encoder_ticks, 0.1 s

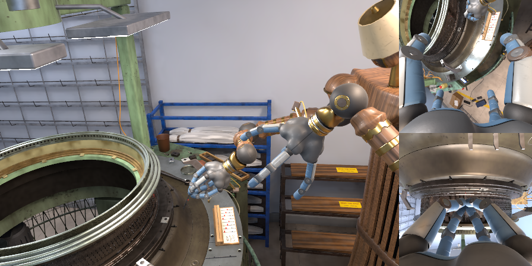R joints 38 70 -83 118 21 -96 31, 796 -122 198, 79 -14 -59, 53 63 57, 4, tips 0 -11 179, 11 1 179, 0 13 180, -12 0 179. L joints 68 92 -45 119 -75 88 -78, 602 257 510, 48 -43 -76, -70 -71 -4, 195, tips 0 110 179, 110 0 179, 0 -110 179, -110 0 179. Torso joints 541. Camera 906 1032 996, -12 -90 -41, -98 17 -7
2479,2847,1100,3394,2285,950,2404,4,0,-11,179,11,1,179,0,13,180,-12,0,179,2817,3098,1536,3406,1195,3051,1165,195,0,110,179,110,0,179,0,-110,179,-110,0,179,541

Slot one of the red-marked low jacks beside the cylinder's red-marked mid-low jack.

2467,2865,1121,3345,2302,979,2382,0,0,-8,177,6,1,177,0,7,176,-7,2,177,2817,3098,1536,3406,1195,3051,1165,195,0,110,179,110,0,179,0,-110,179,-110,0,179,541
